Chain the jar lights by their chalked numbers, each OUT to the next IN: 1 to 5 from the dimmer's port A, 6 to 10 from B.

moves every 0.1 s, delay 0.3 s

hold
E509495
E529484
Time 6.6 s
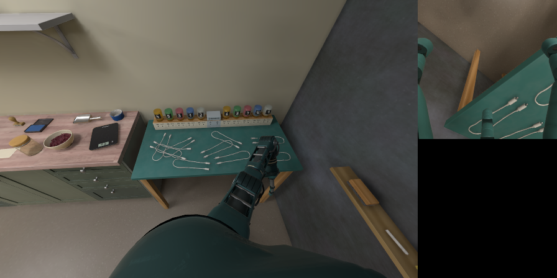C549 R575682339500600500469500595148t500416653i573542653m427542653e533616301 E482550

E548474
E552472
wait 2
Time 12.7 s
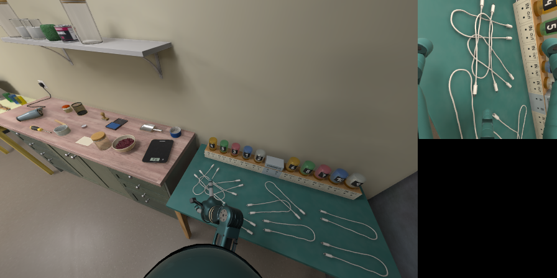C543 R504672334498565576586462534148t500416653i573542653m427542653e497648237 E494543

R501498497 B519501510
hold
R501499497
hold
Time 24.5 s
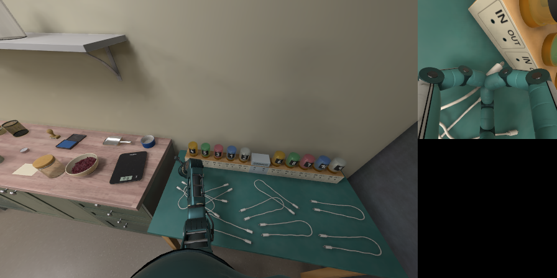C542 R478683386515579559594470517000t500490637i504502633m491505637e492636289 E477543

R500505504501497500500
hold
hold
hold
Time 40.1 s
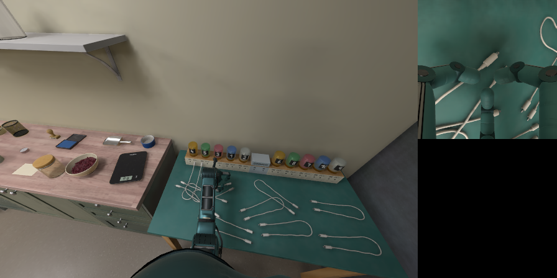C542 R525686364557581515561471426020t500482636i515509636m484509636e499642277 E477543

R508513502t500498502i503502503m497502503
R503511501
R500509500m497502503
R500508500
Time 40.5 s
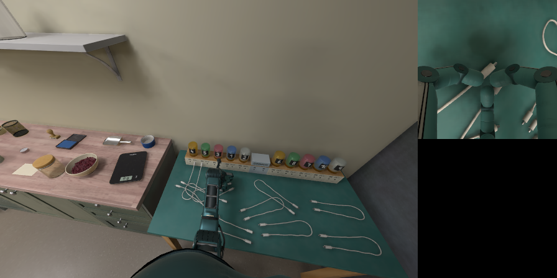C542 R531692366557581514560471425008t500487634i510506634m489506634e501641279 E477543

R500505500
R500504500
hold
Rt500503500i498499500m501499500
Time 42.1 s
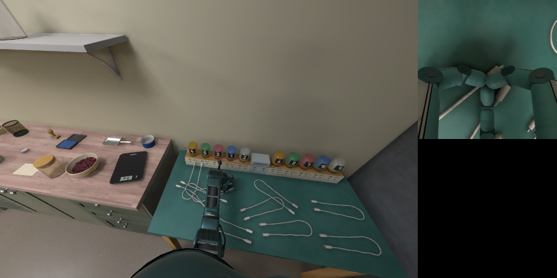C542 R531695366557581514560470426004t500489636i506504634m489507636e501641280 E477543

R500487500t500506495i498499499m508495494
R500482500t500506496i495497497m508495495
R500478500t500507496m509495494
R500477500t500507495i494497496m510494493
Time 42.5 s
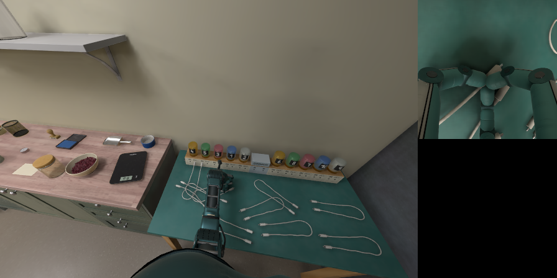C542 R531693366557581514560470426003t500490636i506503633m490506636e501641279 E477543

R500484500t500508494i493496495m511494492
hold
Rt500510494i492495494m512493491
hold
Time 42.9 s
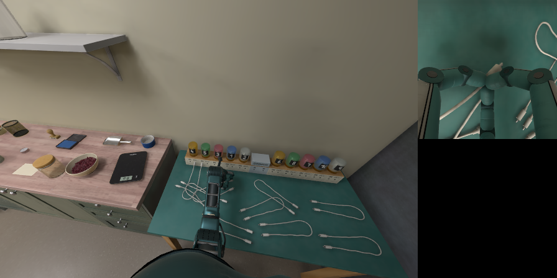C542 R531684366557581514560471426002t500490636i505503633m490506636e501641280 E477543

Rt500511492i491495492m513492489
Rt500512491i490494491m514492488
R499500500i489494491m515491487
R495498502500497499500t500513491
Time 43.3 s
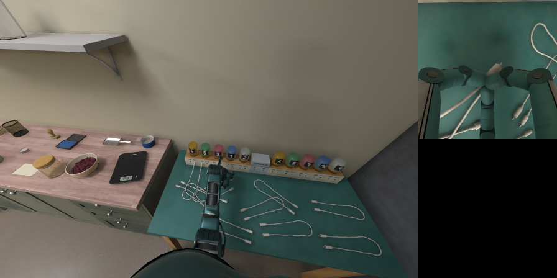C542 R531684366557581514560471426001t500490637i505503634m490506637e501641280 E477543

R489496505499494499500t500513490i488493490m516491486
R480494508499491498500t500514489i487493489m517490485
R474493511499488498500i487492488
R467493513499485498500t500515489i486492488m518490484
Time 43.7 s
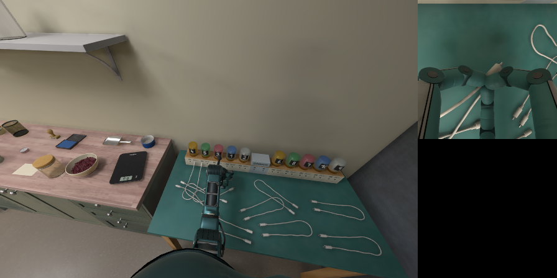C542 R529683367557580516563470428001t500490637i505503634m490506637e500640280 E477543

R464493514499483498500t500516488i486492487m519489483
R462493514499482497500i485491486m519489482
R462494514499482497500t500517487i484491485m520488481
R462495513499482497500t500517486m520488480
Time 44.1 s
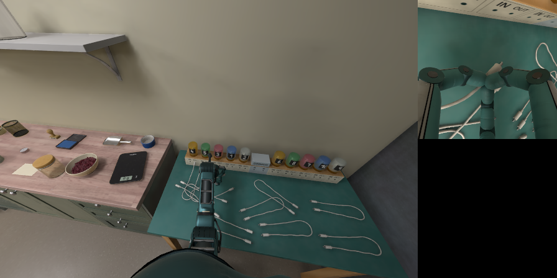C542 R516680372556579526575466443001t500490637i505503634m491505637e497640282 E477543

R463497512499482497500
R464498512499482497500
R464499512499482497500
R465502511499482497500
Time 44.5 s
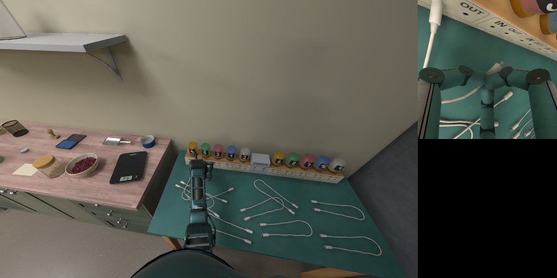C542 R500678378551577539585462464001t500490637i505503634m491505637e492638285 E477543

R466504510499482497500
R467506509499482497500
R469508509499482497500
R472510510499482497500
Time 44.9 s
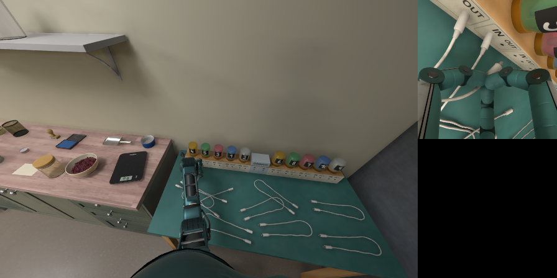C542 R485678384543575550589457488001t500490637i505503634m491505637e488636288 E477543

R475512510499483497500
R481512510499485497500
R487511508500487497500
R493508506500491497500
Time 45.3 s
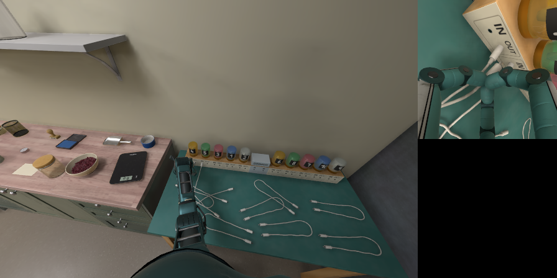C542 R472683389532574560587452514001t500490637i505503634m491505637e485633292 E477543

R497506504500494498500
R499503503
hold
hold
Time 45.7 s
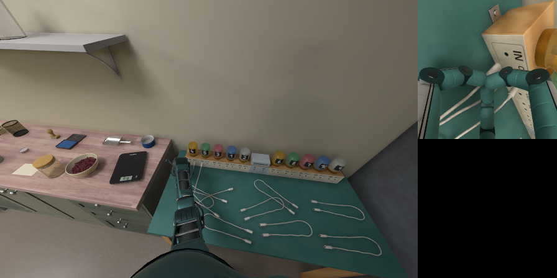C542 R469686391527573563583449523001t500490637i505503634m491505637e484631295 E477543

hold
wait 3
R500500500500499500500
hold
hold
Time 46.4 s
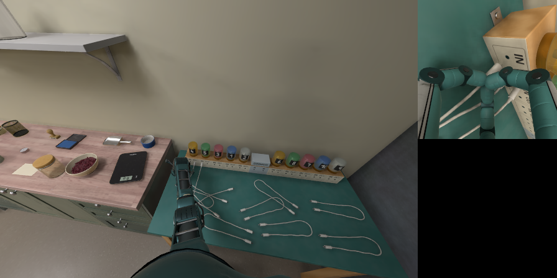C542 R469687391527573563583449524001t500490637i505503634m491505637e484630295 E477543

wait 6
R500499503500501501500
R501498506
R501498508500501500500
R501500507
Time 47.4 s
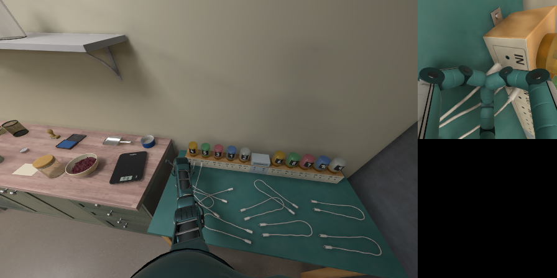C542 R469687392526573563583449524001t500490637i505503634m491505637e484630295 E477543

R501500507
R502500507
R502498509t500518485i483490483m522487478
R502498512500500500500t500520483i481489480m524486475
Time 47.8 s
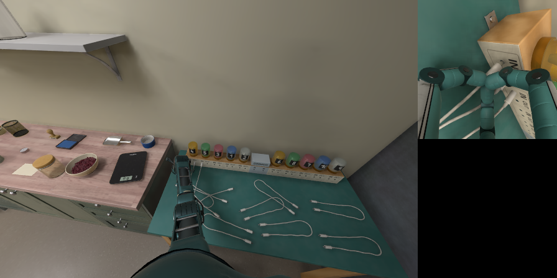C542 R469687394527573563583449524001t500490637i504503634m491505637e484628298 E477543

R502498514t500522481i479488477m526485472
R503497515t500523480i478487476m527485470
R503497514
hold
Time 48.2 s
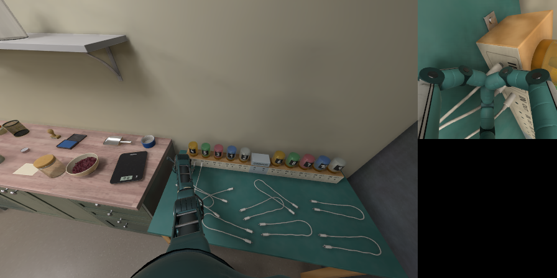C542 R470687397527574562583450524000t500490637i504502634m491505637e484625303 E477543

R501498507
R501498503
R501498502
R501498502
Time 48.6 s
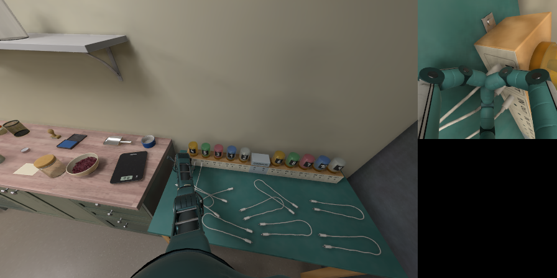C542 R470687398527574562583450524000t500490637i504502634m491505637e484624304 E477543

hold
Rt500523479
Rt500523480
R500499501t500516485i485491484m520488478
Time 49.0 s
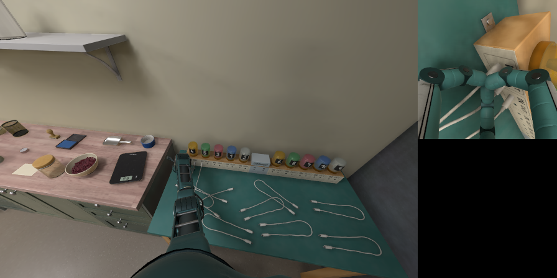C542 R470686397527574562583450524000t500490638i504502634m491505638e484625301 E477543

R500499499t500502495i500500496m506497492
R500499498t500492499i511506502m494504498
R499499497t500490499i512507503m492505499
R499498495t500490501m491505501
R499497494t500496501m496503502
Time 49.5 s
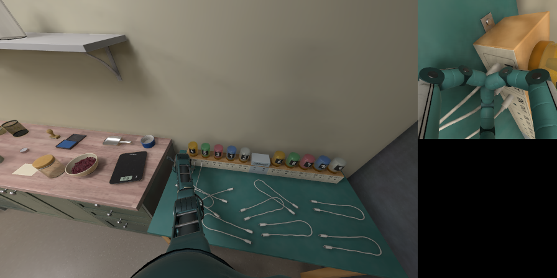C542 R470686396527573563583449524002t500489636i505503633m491505636e484626300 E477543

R499493493m499501501
R499489491t500501500
R498485487
R498484483500501500500
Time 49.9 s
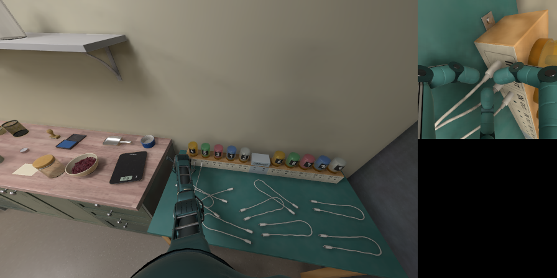C542 R470685395527573563583449524023t500479637i516509636m483510637e484628298 E477543

R501487486501505501500
R506493490501509502500
R514497490501514503500
R521499488501517504500
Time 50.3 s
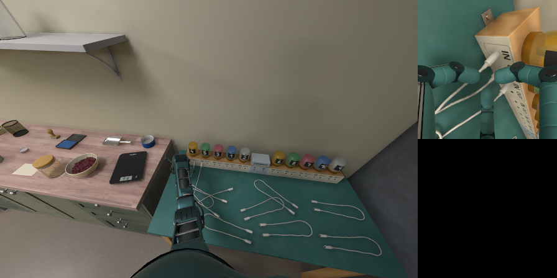C542 R469679389527573563583450523022t500480636i516509636m483510637e484633292 E477543

R527500486501519504500
R531500485501519504500
R534501483502519503500
R536502482502518503500
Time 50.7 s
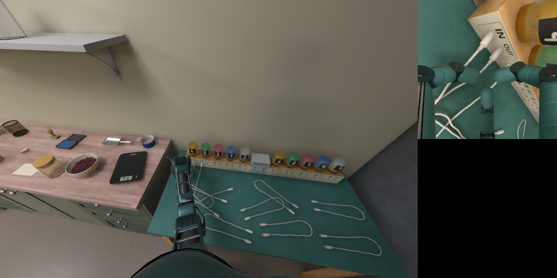C542 R476678384536574557589454504022t500480636i516509636m483510637e486636287 E477543

R536503480501518503500
R537503479501519503500
R538504478501519503500
R538504478501519503500
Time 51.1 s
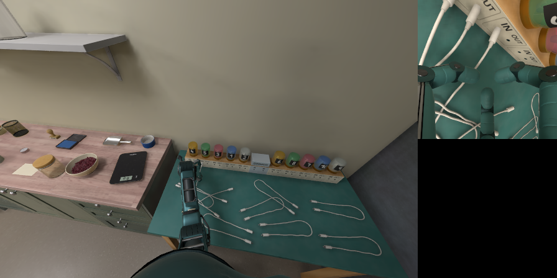C542 R490678377546575548589459479022t500480636i516509636m483510637e491640280 E477543

R538505477501519504500
R537507477501519503500
R535507478501518503500
R532507479501518503500
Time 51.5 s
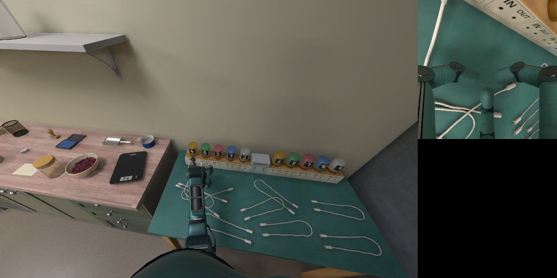C542 R506680367553577535582464455022t500480636i516509636m483510637e495643274 E477543

R526507483501516503500
R519507489500513503500
R513506493500510502500
R508504497500507501500
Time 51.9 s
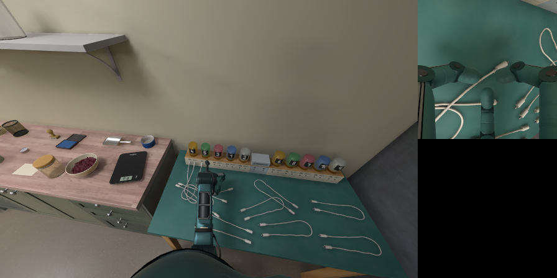C542 R520683357557579522569469435022t500480636i516509636m483510637e498645268 E477543

hold
R501500500
hold
hold
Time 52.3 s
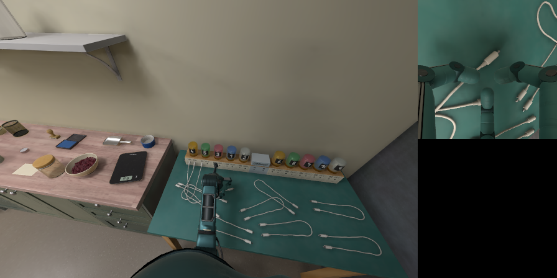C542 R525685355557581514561471426022t500480636i516509636m483510637e498645268 E477543

R508506503
R516513505500501500500
R518516506
R514515505
R508512503501500500500
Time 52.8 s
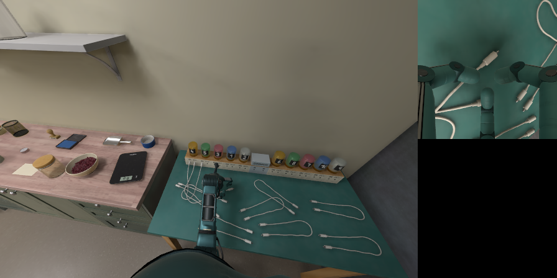C542 R528687355557581514561470426022t500480636i516509636m483510637e499645269 E477543

R503511501
R500510500
R500509500
R500506500
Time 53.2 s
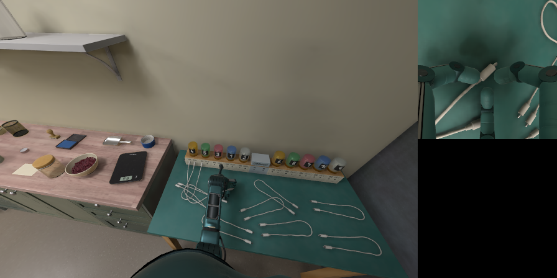C542 R532693357557581514560471425022t500480636i516509636m483510637e500644270 E477543

Rt500505500i496498500m504498500
hold
Rt500505500i496497500
Rt500504500i496497500m503498501
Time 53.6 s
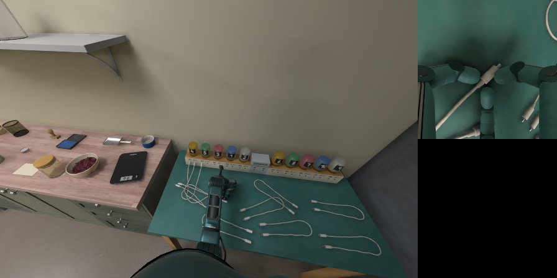C542 R533695358557581514560471426020t500482636i516509637m484509636e501644272 E477543

Rt500504500i496497500m503498501
Rt500504500i495497500m503498501
Rt500504500i495497500m503498501
Rt500503498i496498497m504498497
